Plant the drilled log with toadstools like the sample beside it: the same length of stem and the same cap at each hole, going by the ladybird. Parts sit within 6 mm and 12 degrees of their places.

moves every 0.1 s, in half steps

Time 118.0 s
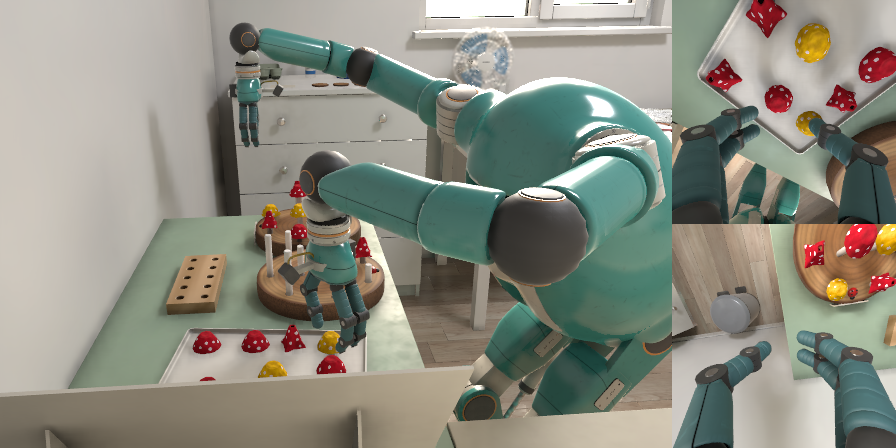C522 R447583599500600500498500400028t500477646i512522646m488522646e516543617 L496617431500600500440500580055t500537645i512464647m488465647e548557378

L496508485
hold
hold
hold
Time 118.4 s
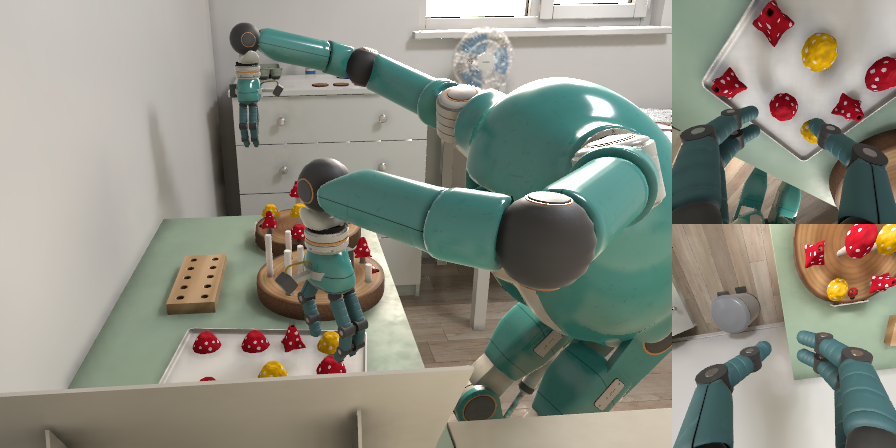C522 R447583599500600500498500400028t500477646i512522646m488522646e516542617 L495618429500600501440500580055t500537645i512464647m488465647e549557377

L500518503t500495500i500505500m500505500
L500536503497500500500
L502544501t500495500i500505500m500505500
L500540503t500495500i500506500m500505500
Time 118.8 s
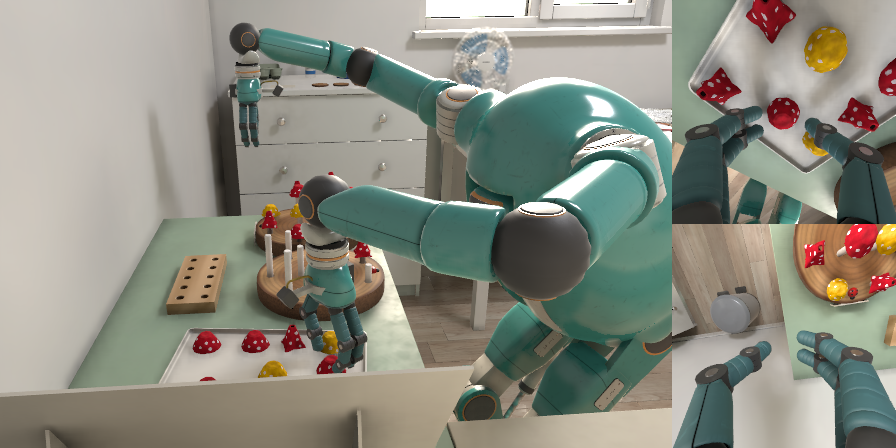C522 R447583599500600500498500400028t500477646i512522646m488522646e516542617 L495625430500600499440501580045t500532645i512469647m488470647e548560377

L502532501t500495500i500506500m500505500
L500520500t500495500i500506500m500505500
Lt500495500i500506500m500505500
L500502500t500495500i500506500m500505500
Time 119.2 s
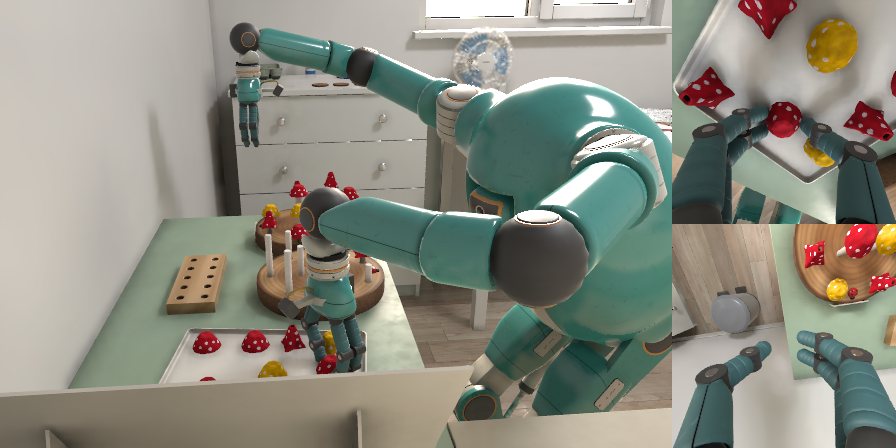C522 R447583599500600500498500400028t500477646i512522646m488522646e516542617 L495628430500600499440500580033t500526645i512475647m488476647e548562377

Lt500495500i500506500m500505500
Lt500501500i500501500m500502500
Lt500497499i500503499m500502499
Lt500496499i500504499m500502499
Lt500495499i500504499m500503499
hold
L500500500
L502486501
